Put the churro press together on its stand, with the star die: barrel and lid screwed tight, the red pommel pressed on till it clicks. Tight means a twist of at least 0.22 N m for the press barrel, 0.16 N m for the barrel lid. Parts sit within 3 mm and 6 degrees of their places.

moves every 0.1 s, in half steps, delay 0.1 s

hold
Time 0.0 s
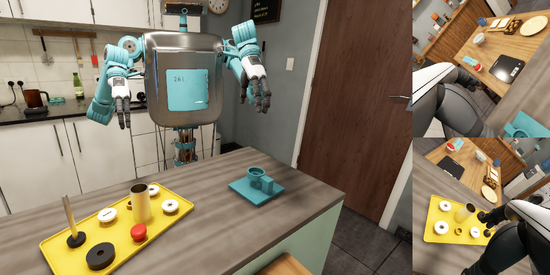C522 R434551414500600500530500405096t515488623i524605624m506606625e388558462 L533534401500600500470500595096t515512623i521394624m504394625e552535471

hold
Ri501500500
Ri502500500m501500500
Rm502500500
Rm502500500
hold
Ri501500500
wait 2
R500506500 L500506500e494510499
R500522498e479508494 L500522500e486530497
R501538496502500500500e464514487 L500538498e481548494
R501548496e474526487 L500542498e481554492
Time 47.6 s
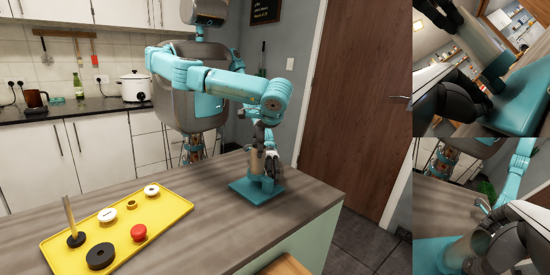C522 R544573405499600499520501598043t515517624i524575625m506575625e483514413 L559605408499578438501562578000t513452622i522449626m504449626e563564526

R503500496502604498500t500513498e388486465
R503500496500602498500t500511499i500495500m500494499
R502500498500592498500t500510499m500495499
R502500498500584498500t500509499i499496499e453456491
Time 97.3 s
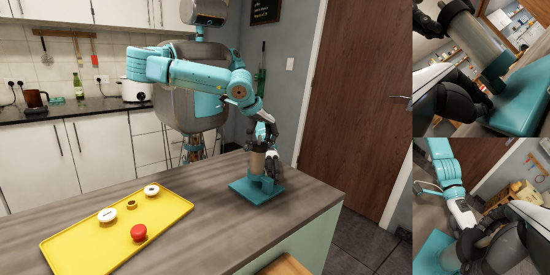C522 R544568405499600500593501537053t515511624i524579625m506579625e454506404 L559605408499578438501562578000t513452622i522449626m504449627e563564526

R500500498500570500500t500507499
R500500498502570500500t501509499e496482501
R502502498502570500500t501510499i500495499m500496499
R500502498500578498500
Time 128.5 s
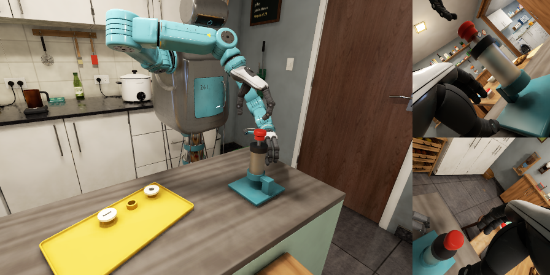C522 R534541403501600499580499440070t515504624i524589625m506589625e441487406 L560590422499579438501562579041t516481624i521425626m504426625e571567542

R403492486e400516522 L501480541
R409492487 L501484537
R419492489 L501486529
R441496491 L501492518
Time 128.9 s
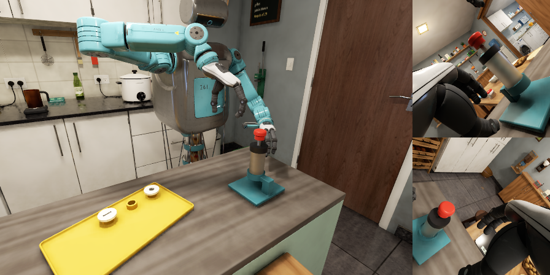C522 R514539400501600499580499440070t515504624i524589625m506589625e420491410 L560586431499579438501562579040t516481624i521425626m504426625e573568550

R465498494 L500494510
R484500497
L502500502
hold
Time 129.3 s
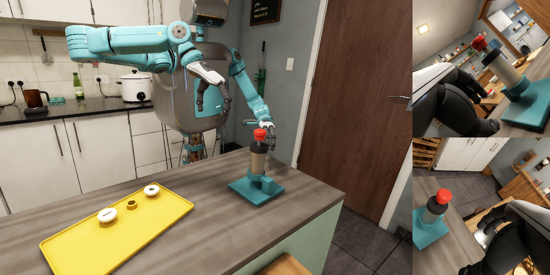C522 R505538399500600500580499440070t515504624i524589625m506589625e411495413 L560585433499579438501562579040t516481624i521425626m504426625e574568553

hold
hold
hold
hold
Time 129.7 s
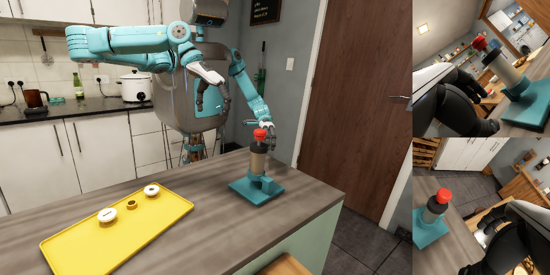C522 R505538399500600500580500440070t515504624i524589625m506589625e411495413 L560585434499579438501562579040t516481624i521425626m504426625e574568553

hold
hold
hold
hold
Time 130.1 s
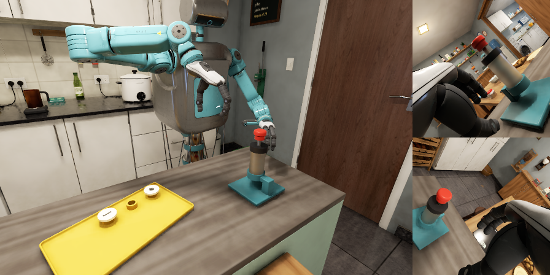C522 R505538399500600500580500440070t515504624i524589625m506589625e411495413 L560585434499579438501562579040t516481624i521425626m504426625e574568553

done
